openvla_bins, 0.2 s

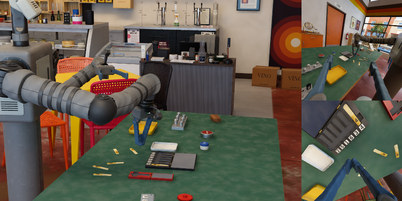R -44 171 1796, -13 92 36, -70 17 -70, 0. L -188 -123 2220, 42 29 -86, -90 5 -42, 124. Camera 659, 0 -97 -24

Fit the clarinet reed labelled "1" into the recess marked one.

120 128 146 118 156 127 0 128 128 128 128 128 128 255
